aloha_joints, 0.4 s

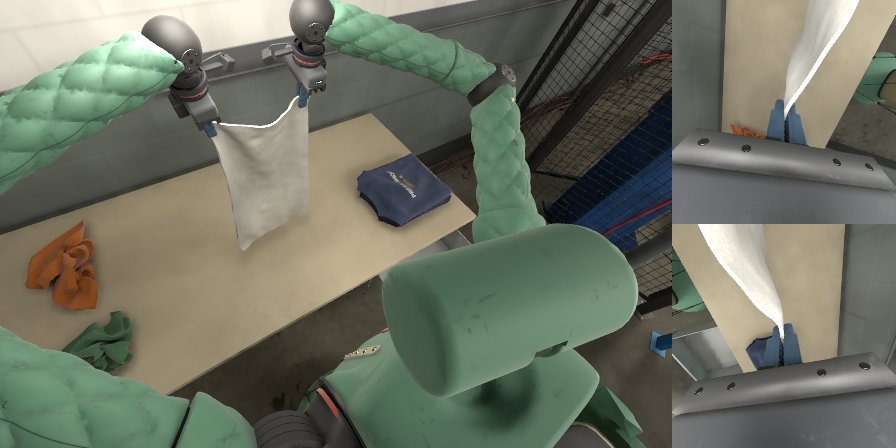R joints 104 43 -77 111 96 -103 -22, 717 -151 1357, 21 0 -98, 98 0 21, 3. L joints 117 41 -93 110 105 -85 -21, 715 85 1356, 21 -13 -97, -98 0 -21, 3. Torso joints 750. Base. Camera 113 201 1828, 43 -38 -82, -56 -83 9
[2.041, 0.709, -1.627, 1.922, 1.833, -1.485, -0.363, 0.02, 1.816, 0.758, -1.342, 1.933, 1.679, -1.794, -0.383, 0.03, 0.750, 0.000, 0.000, 0.000]

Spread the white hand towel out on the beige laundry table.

[2.032, 0.700, -1.626, 1.895, 1.824, -1.485, -0.380, 0.00, 1.811, 0.748, -1.344, 1.904, 1.666, -1.793, -0.407, 0.01, 0.750, 0.000, 0.000, 0.000]
